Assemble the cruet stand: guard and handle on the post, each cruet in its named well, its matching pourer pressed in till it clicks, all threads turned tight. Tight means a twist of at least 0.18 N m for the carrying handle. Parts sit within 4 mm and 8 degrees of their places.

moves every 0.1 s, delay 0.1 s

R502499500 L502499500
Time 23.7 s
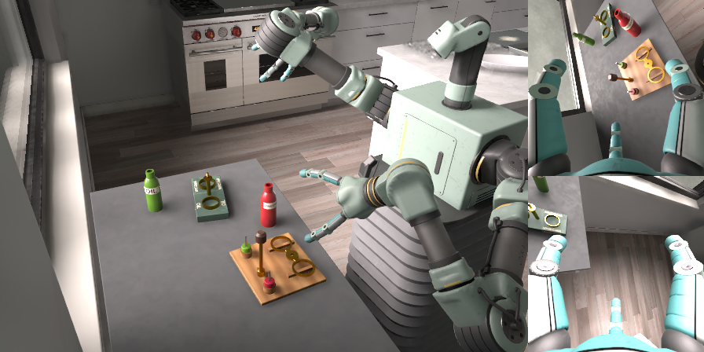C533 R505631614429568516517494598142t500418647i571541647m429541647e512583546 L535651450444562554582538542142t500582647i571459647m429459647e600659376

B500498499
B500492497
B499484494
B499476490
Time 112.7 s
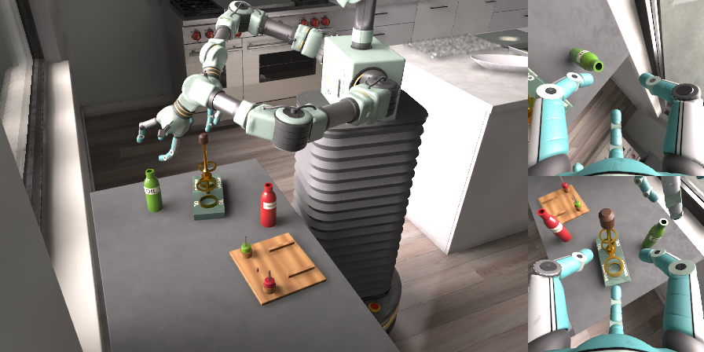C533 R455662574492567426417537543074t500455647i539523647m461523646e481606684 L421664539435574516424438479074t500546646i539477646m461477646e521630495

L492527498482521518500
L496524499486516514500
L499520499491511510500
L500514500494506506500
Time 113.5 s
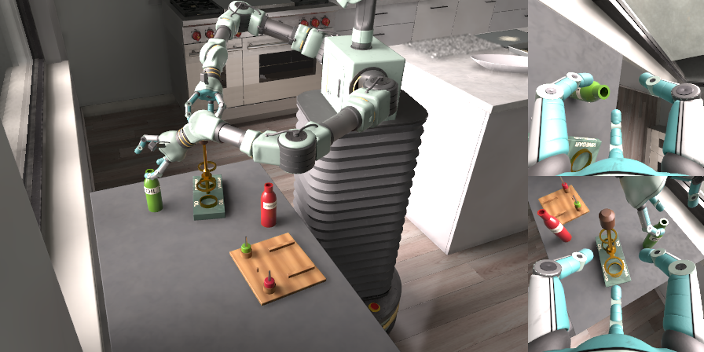C533 R455662574492567426418537543074t500455647i539523647m461523646e481606684 L417676538424562519440421516074t500546646i539477646m461477646e524639492

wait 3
R501499501
hold
L502499501
R502499501
L502499500
hold
hold
L501504500
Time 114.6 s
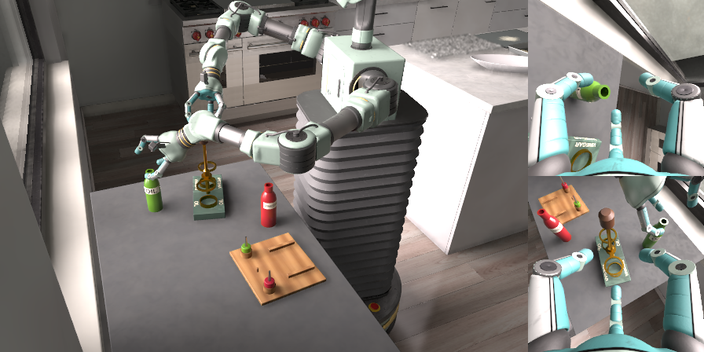C533 R455662574492567426418537543074t500455647i539523647m461523646e481606684 L417677537424562519440421516074t500546646i539477646m461477646e524640492

L501511500
L501521500501499500500
L501528500
L501531500
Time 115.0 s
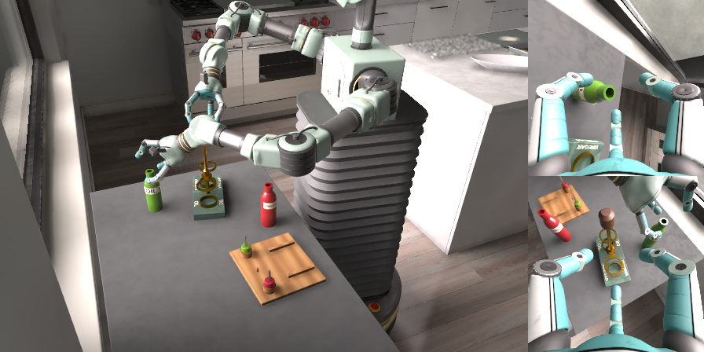C533 R455662574492567426418537543074t500455647i539523647m461523646e481606684 L417683537424562519440421514074t500546646i539477646m461477646e524643493

L501530501t500499500i499501500m501501500
L501525501t500497500i497502500m503502500
L501519501t500499500i500501500m501500500
L501512501t500497500i496503500m505502500
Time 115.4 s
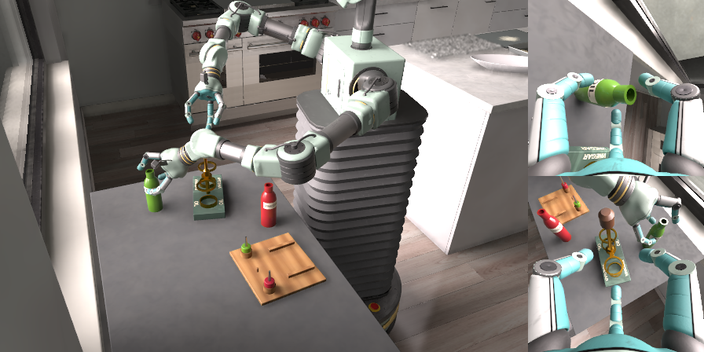C533 R455662574492567426418537543074t500455647i539523647m461523646e481606684 L416692537424562519440421514071t500544646i537478646m462478646e524649494

Lt500499500i499500500m501500500
L502501501t500496499i494503499m506503499
Lt500499500i499500500m501501500
Lt500491500i492505500m508505500
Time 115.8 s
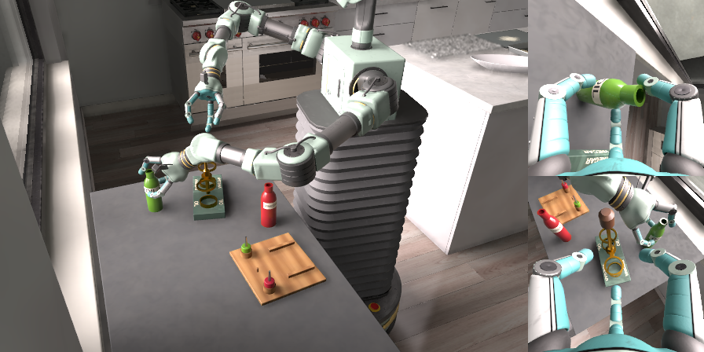C533 R455662574492567426418537543074t500455647i539523647m461523646e481606684 L416694537423562519440421514064t500541646i534480646m466480646e524650494

Lt500489501i491506501m509506501
Lt500499500i490506500m510506500
Lt500506500i500500501m507504500
Lt500495499i494503498m506503498
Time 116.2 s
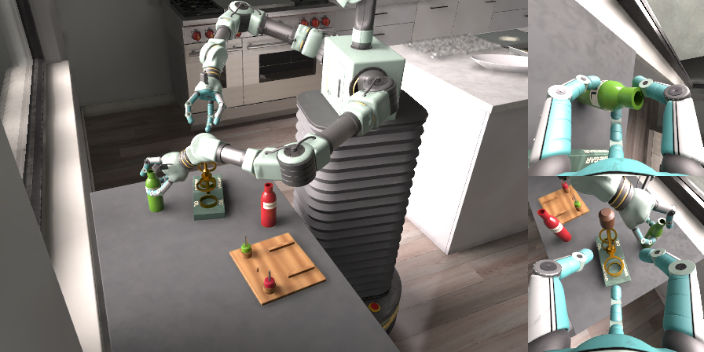C533 R455662574492567426418537543074t500455647i539523647m461523646e481606684 L417694537424562519440421514054t500538647i530484647m471484647e524650494

Lt500486497i486507494m513507494
Lt500480495i478511491m519510491
Lt500485496m520510491
Lm519507493
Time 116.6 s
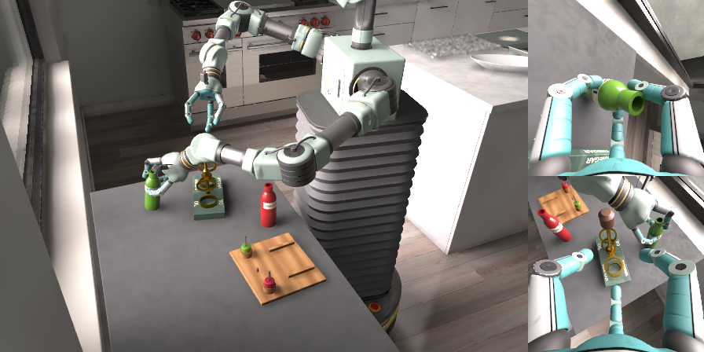C533 R455662574492567426418537543074t500455647i539523647m461523646e481606684 L416694537424562519440421514042t500526644i529487646m472488646e524650494

hold
Lt500495498
Li480507493
Lm519506493
hold
L501495500
L502486500m520505492
L505475498
L512463495499501499500
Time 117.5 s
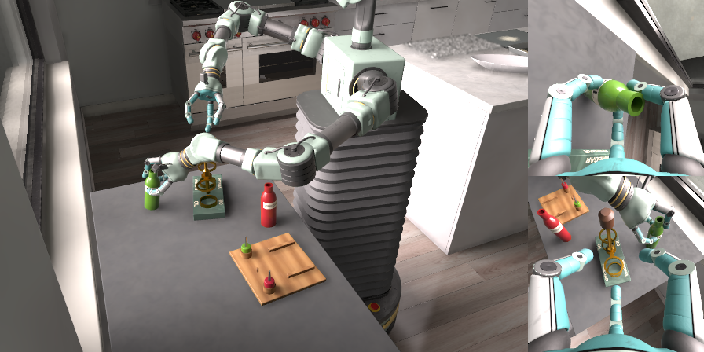C533 R455662574492567426418537543074t500455647i539523647m461523646e481606684 L416692537424562519440421514042t500526644i529487646m472488646e525649493

L521457488499503499500i479506492m520505493e513471482
L533456481499504498500
L544458477499504498500
L553462482499504498500
